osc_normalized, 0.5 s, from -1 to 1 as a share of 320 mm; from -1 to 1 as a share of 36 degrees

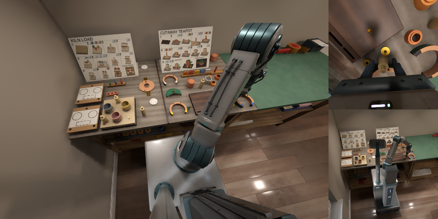R 378 -424 876, 0 0 -100, 88 -48 0, 50. Base. Camera -9 138 1492, 51 -9 -86, -17 -99 0

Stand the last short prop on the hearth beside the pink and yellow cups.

[0.002, 0.002, 0.000, 0.002, 0.001, -0.014, 0.71, 0.000, 0.000, 0.000]
